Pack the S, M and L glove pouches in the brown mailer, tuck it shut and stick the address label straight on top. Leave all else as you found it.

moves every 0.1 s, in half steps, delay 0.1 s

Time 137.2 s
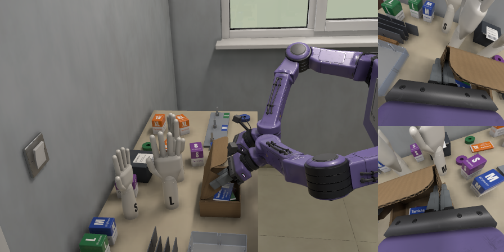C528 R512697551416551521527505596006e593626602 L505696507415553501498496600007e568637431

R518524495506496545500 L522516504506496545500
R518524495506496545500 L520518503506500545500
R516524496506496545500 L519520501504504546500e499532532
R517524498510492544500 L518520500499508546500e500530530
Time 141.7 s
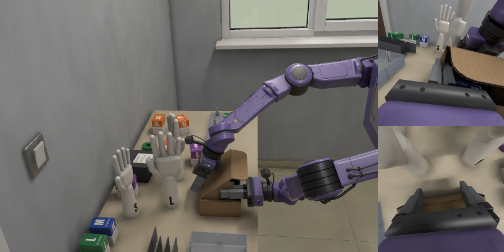C528 R490712534455589505511500599089e584633568 L512703506400502507507496600007e567645440

R508500494500494500500 L500500500501500502515
R508500494
hold
hold
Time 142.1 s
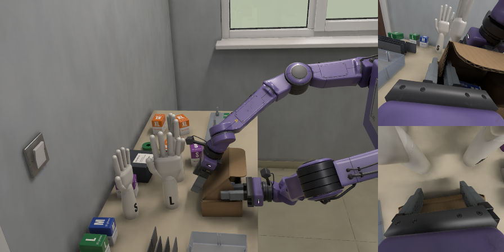C528 R491712534455589504508500600089e584632569 L512703506400502507507496600022e567645440

L506500499
L533500498
L566498496
L597492498499504498500
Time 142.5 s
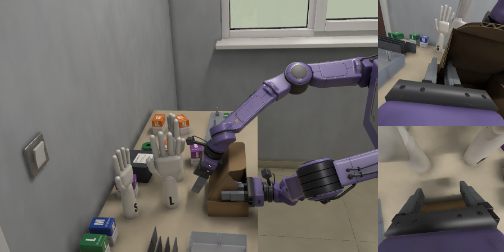C528 R491712533455589504508500600089e584632569 L514703506400502507507496600022e567645441

L611486504500508496494
L595472522499518489500
L573460538496528484496
L551450550494536480500
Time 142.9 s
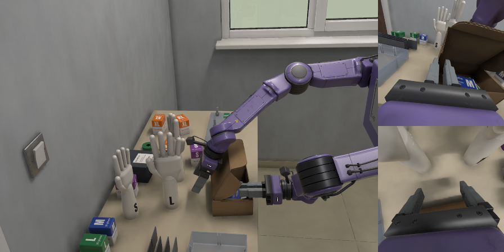C528 R491712533455589504508500600089e584632569 L530700508401505514513496599012e567641440

L541448555493540479497
L535448554493542479500
L528448553491542480500
L522448550491544480500
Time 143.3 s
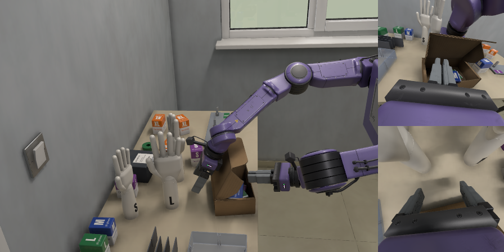C528 R491712533455589504508500600089e584632569 L537692516408518534534497594007e567632432

L513448550490544481493
L504450550487542480500
L494450548487542480500
L484452547485542481500
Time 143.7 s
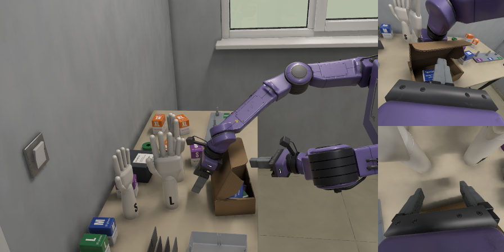C528 R491712533455589504508500600089e584632569 L538683525422531554557498582000e570623424

L474456545486542482500
L471468538488538486500
L470484529490532490500
L475496518
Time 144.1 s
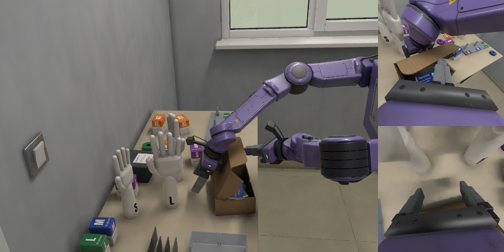C528 R491712534455589504508500600089e584632569 L535677532438542567573498568000e572616421

L479502511495510496500
hold
hold
hold
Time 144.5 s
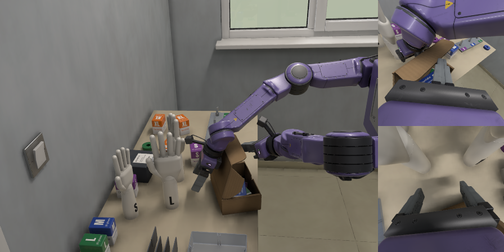C528 R491712534456590503507500600089e584633569 L534677533443544569576498565000e573614421

hold
L513494491
L536484478498496501512
L549480451494488497500
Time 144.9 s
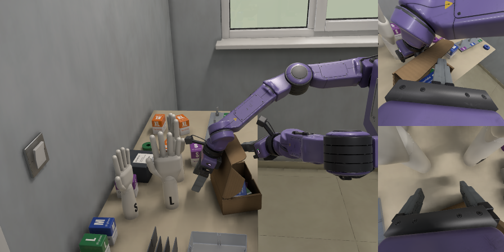C528 R492712534457590503507500600089e584632569 L536676532443544569576498565012e573613419

R499496498501502506493 L549484426487480493515
R498464501 L539492407481472490500
R500428500500500504491 L525504398477466487514
R505394502499500507500 L510512395476464485500
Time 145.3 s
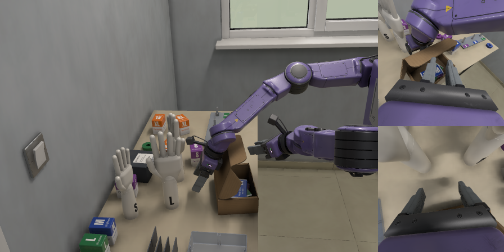C528 R491710533455589504508500600073e584629571 L542673521438550560569499572039e579606413

R514374501500498513492 L498520399475462484512e531454486
R525364509500492518500 L479532409475462484500
R536360517502486521494 L460544426476464485504
R544362531501478522500 L447550451480470488500
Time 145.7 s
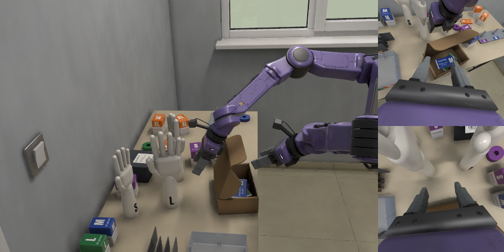C528 R494690534448585503506500600059e588612580 L541677506433562540553504584057e582600412

R552370542499470523497 L442548476485478492500
R561386558498462522500 L458534493
R571406573497458520500
R578434587494454519500
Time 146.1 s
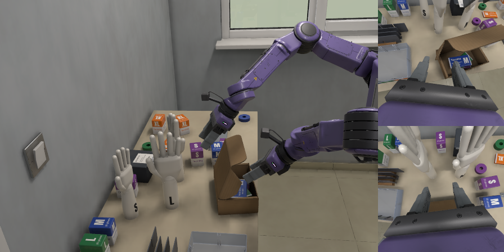C528 R503668543437577491486500599056e599599599 L532684501432568527544509590057e579601417

R584460598494452519500 L498502501
R588480605493452517500
R585496604495450516500
R574520592497450515500
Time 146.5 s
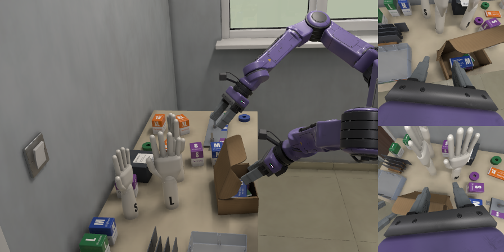C528 R517662559434570472461500592056e618602623 L532684502431568526543509590057e579601418

R559548573503450514500
R539584547509452513500
R519610524513454511500
R497612499511464508500 L499500498
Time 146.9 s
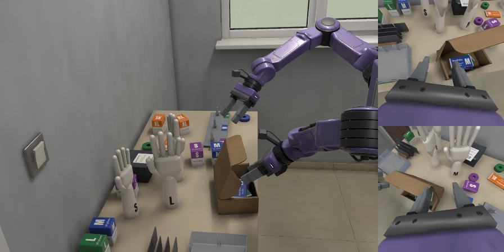C528 R525673568439566457438494578056e628614633 L532684502431568526543509590057e579601418

R483594484507476505500
R482562483
hold
hold
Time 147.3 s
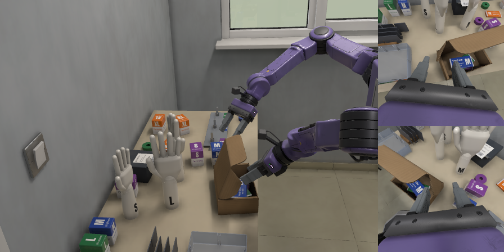C528 R522685566442566452430490571056e622619631 L532684502431568526543509590057e579601418

hold
hold
hold
R510508502502504508500 L497506495499506507500
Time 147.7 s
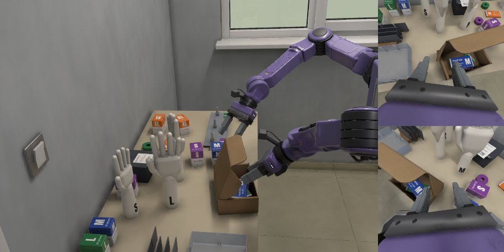C528 R522685566442566453430490571056e622619631 L532684502431568526543509590057e579601418

R522514499502508517500 L495512491499514514500
R528520494500510521500 L494516492497518520500
R528520485498510522500e523530517 L492518493497520520500
R526522484497510520500 L491520496497520520500
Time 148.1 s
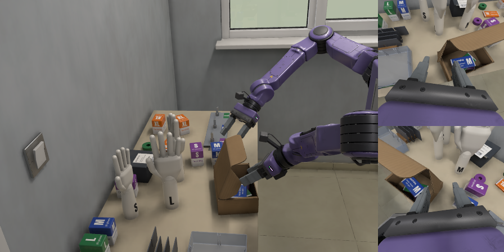C528 R525688566435562456434484574056e625619632 L531686501428563530548513586057e579603416

R505524484499508519500 L479526502498518517500
R479532482499508514500 L465538512498514513500
R458536477 L451542519498510510500
R451538472 L447546524
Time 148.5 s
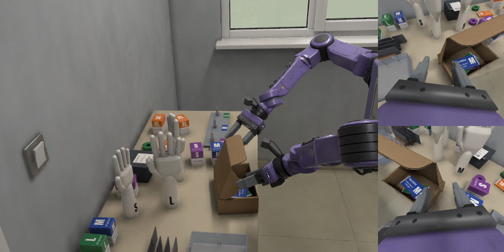C528 R525692563428555458439479577056e624630633 L528690501426557536555519581057e576609416

R458530477 L457536521501502502500
L474520514
hold
R499500498501500502484 L499500503500500500484
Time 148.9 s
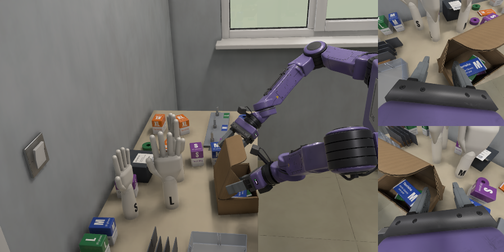C528 R519697559427554459440478577056e619633630 L521696504426556537556520581057e573612420

hold
R500500500500500500500
hold
hold
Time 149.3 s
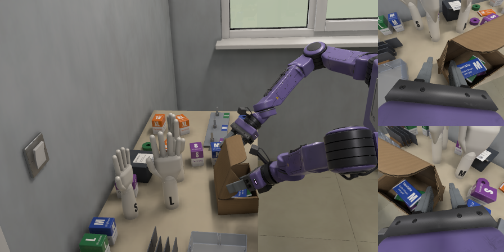C528 R519697559427554459440478577040e619633630 L521696504426556537556520580041e573612420

hold
R500500500500500500480 L502500499500500500480
hold
R500500500500500500480 L500500500500500500478
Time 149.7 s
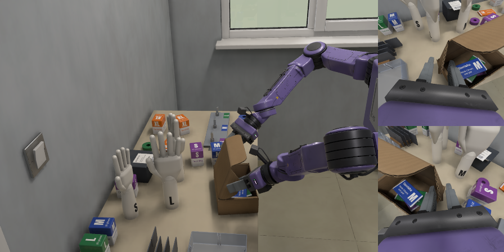C528 R519697559427554459440478577020e619633630 L521696504426556537556520580021e573612420

hold
R500500500498502501500 L500500500503496501500
R503500496496512500500 L501500502504488500500
R503502494491524500500 L503500505509476500500
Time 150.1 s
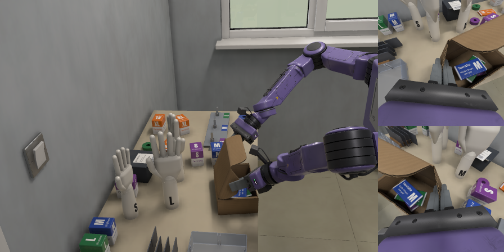C528 R519697559427554459441478578006e619634631 L521696504426556537555520581006e573613420

R505502493488534499500 L504500507512466501500
R505502493486540499500 L505500509514462501500
R504502491484542500500 L506502511514460501500
R505502488484542500500 L504500512514460501500
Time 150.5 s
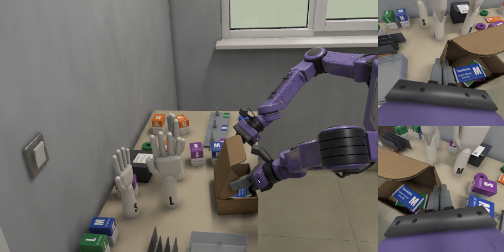C528 R520697558420552470456484588006e620642630 L521696506420554526540515591007e570615427

R505502488484542500500 L504500512514458501500
R502500487484542500500 L504500512513458500500
R502500487484542500500 L504500512513460500500
R502500487485542501500 L501500511514460501500
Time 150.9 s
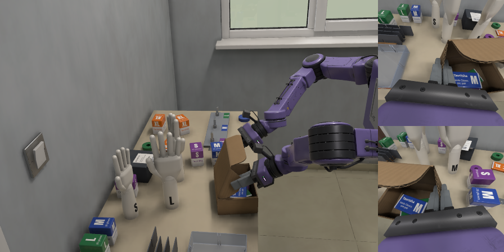C528 R521697556414550487481494598006e617647627 L522696507415552509514506599006e568617436

R501500486485542501500 L501500511514460501500
R501500486485542501500 L499500512514458501500
R501500488488534499500 L500500509512466501500
hold
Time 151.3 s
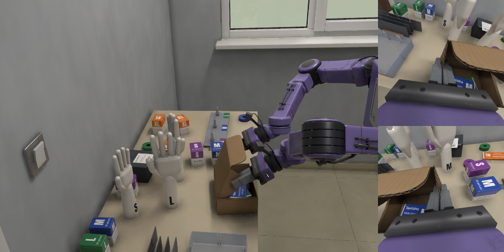C528 R521697555413549501502501600006e612650622 L522696509414551495494499600006e567619445

hold
hold
hold
R501500497498500501500 L501500502501500502500
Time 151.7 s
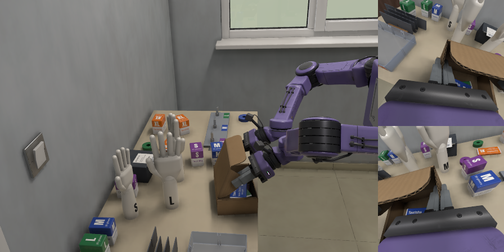C528 R521697554413549505508503600006e611650621 L522697509415552491488497599006e567619446

R502504495498504510500 L499504503501500511500
R502508492497510520500 L497508504501500520500
R502514487496514527500e494540476 L493512504503500528500
R501514486497516529500 L490514503503502530500
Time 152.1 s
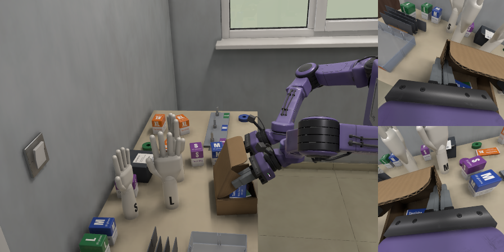C528 R521698553409540509513507599006e610653619 L521698509410543491488494599006e566621449

R500516487498514530500 L487514500504504532500
R500516487501512531500 L486516499502508533500
R498518488502510533500 L485516497502510533500
R498518488504508532500 L484516495502512533500e504518541
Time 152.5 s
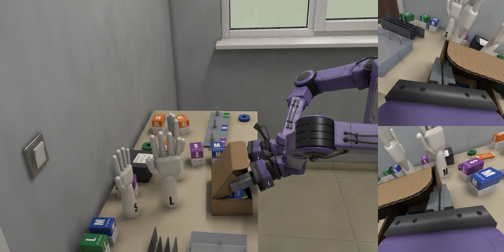C528 R521701552404524516519510598006e609659615 L519701509404527495492491599007e566624454

R497518490507504530500 L483516493499516532500
R496518493512500530500 L484518491495520532500
R498520496516496530500 L484518488491522534500
R500520500516494530500 L489518488490520532500
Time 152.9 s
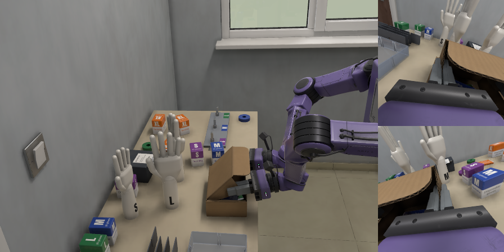C528 R520703551402509518518508598006e608664610 L516703507401512503502492600007e567627460

R500514500513494520500 L494512492493514524500
hold
R500504500503498505500
hold
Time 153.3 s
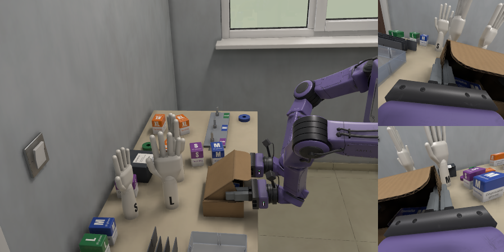C528 R520705551401499515515505599006e608666609 L516705506400501509509496600006e568629463

hold
hold
hold
R500500500500500500533
hold
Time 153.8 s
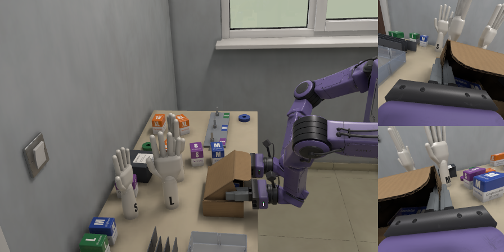C528 R520705551401498515515505599033e608666609 L516705506400501509509496600006e568629463

R500500500
hold
R519498497
R553496492
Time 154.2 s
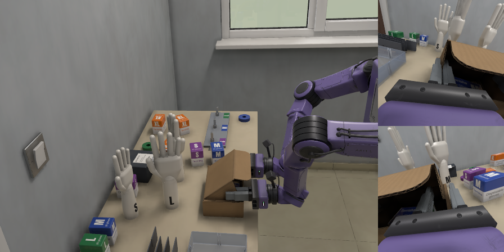C528 R521705551401498515515505599039e608666609 L516705506400501509509496600006e568629463

R588494494501500497503e531508529
R609492505499500494500e545504542 L502500499
R598490534499500485509e554484562
R563486575498500474500e560450583
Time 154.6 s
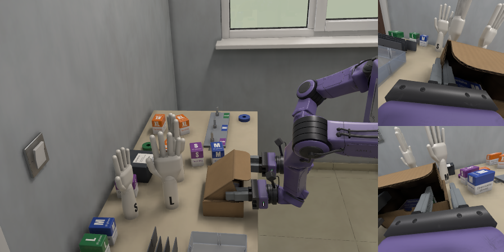C528 R537704553401504515515504599051e614666615 L516705506400501509509496600006e568629463

R514482603498500462509e560424591
R466476611496498454500
R428470595495498453510
R401466569492498452500
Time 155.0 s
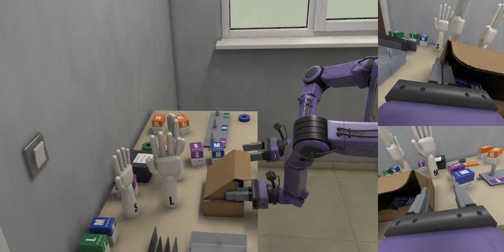C528 R534701568404524514515502599070e622654628 L516705506400501509509496600006e568629463

R386464536492498452508
R378464506493498449500
R382468475493498449508
R389474448493498449500e403462429
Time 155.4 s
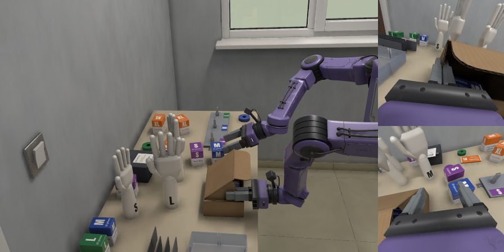C528 R512695571415552512515501599086e614644626 L516705506400501509509496600006e568629463

R401484421493498449503e400470411
R415496400493498449500
R431508383494496451500
R445522371494496451500
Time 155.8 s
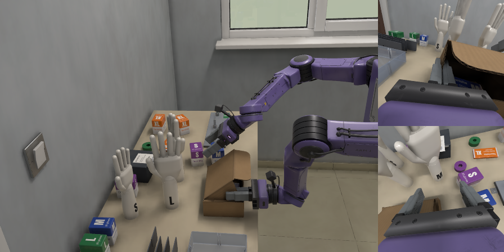C528 R498695556432573509513500599089e598640609 L516705506400502509509496600006e568629463

R460542370495496453500
R473566378494498455500
R486582401496498463500
R494588433498498476500
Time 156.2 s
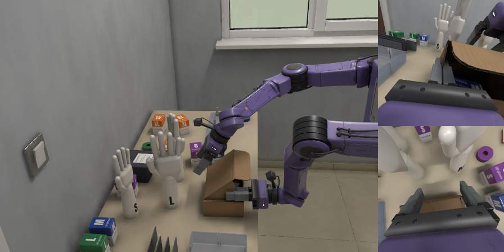C528 R493702539449586506512500599089e587641585 L516705506400502509509496600006e568629463

R501574463500500487500
R503550485499500494500
hold
hold
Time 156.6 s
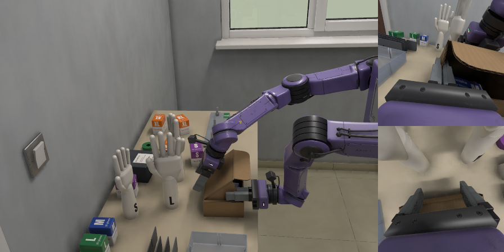C528 R493712534455589505511500599089e586645576 L516705506400501509509496600006e568629463

hold
hold
R504500500500498500500
R509500500
R509500500
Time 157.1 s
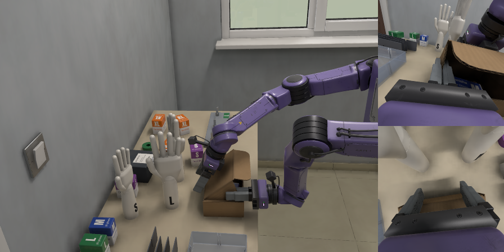C528 R493712534455589505511500599089e586646577 L516705506400501509509496600006e568629463

R506500499500498500500 L500500500501500502534
hold
hold
L500500500500500500500
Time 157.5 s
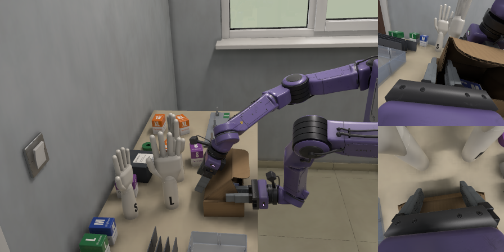C528 R494712534455589504510500599089e587645578 L516705506400501509509496600040e568630464

hold
hold
L535496497
L570494495
L603488497499504498500
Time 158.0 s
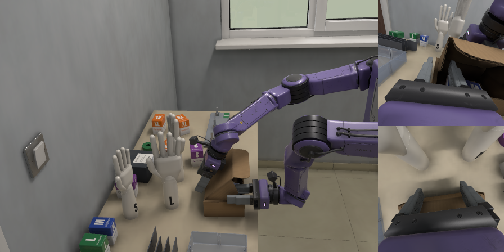C528 R494712534455589504510500600089e587645578 L522704506400501509509496600040e568628465

L614478501500508496500
L600462517497518490500
L577448534496528484488
L557438547494536480500
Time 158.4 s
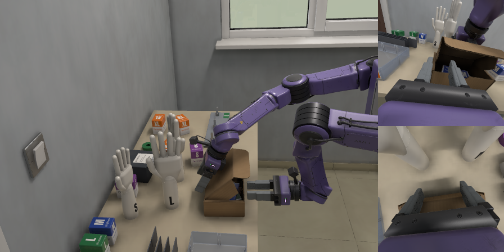C528 R494712534455589504510500599089e587645578 L537699509402508519519497598028e570621469

L544436553493540479488
L536438555493542479500
L528440557493544479491e509426418
L518444556491544480500
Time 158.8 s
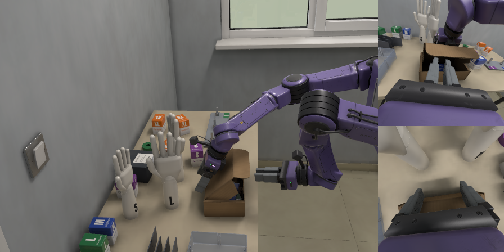C528 R494712534455589504510500600089e587645578 L542690516409519537537497593005e570608458

L509446554490544481495
L496450552487544480500
L486454550487544480500
L476458549485544481500
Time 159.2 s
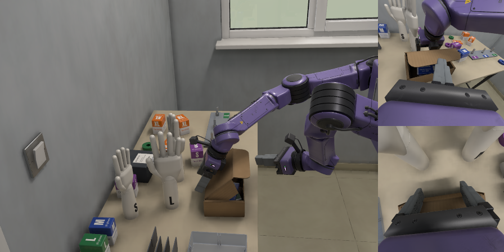C528 R494712534455589504510500600089e587646578 L542681526425533558560498580000e573599444

L468464546486544482500
L465478537486538487500
L467492527487532489500
L476500515
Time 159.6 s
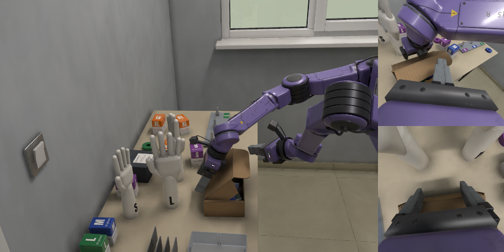C528 R494712534455589504510500600089e587646578 L538678531439542568574498567000e576595435

L486500508495512496500
hold
L498500501
hold
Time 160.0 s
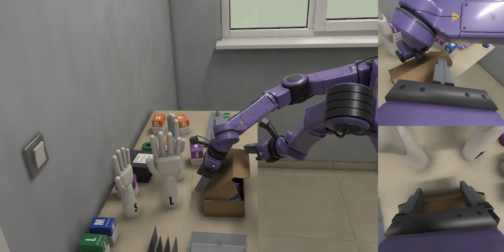C528 R494712534455589504510500600089e587646578 L536678532444544570578498563000e576596434

hold
R503502501501500493500 L495522503
R505502502500500487500 L488544504e481534515
R505502502500500487500 L487558505
L486556503
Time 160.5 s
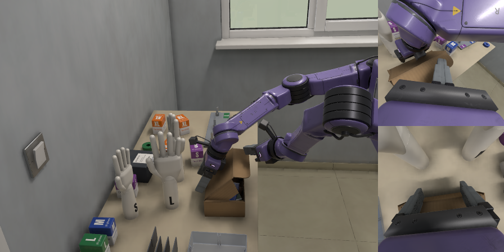C528 R495712534459591504510500600089e586645576 L535682533444544570578498563000e574600435

L486548503
R501500502 L485542501
L480534501
L478530501
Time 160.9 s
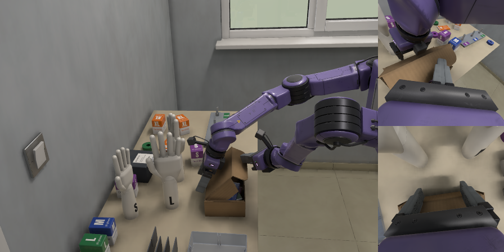C528 R495712534461592504510500600089e586645576 L533690533444544570578498563000e571606436

R500502500 L476526502
L479522502
L488522499
R502502499500500504500 L497524499
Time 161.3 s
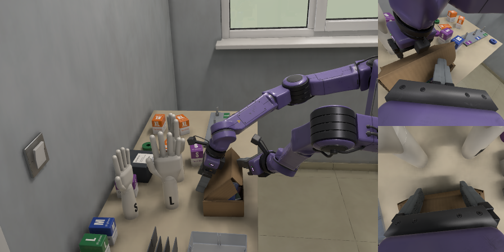C528 R495712534461592504510500599089e586645576 L529693534444544570578498563000e569610437

R502500499501500511500 L506528499
R502500499501500520500 L508528498
R502500499501500522500 L508528498
R500500500502498526500 L508528498e495516512
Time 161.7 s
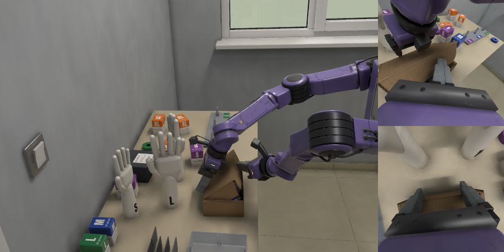C528 R495712534454589505510500599089e587645580 L530697533444544570578498563000e569613437

R500500500502500526500 L508530498
R500500500503500528500 L506530499
R500500500503500530500 L506532499
R500500500503498530500 L504530500
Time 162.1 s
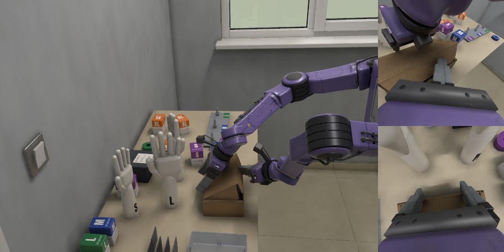C528 R495711534441581507511500599089e588646585 L532702533444544570578498563000e568616438

L502522499
R502504499501498511500
L496512500
hold
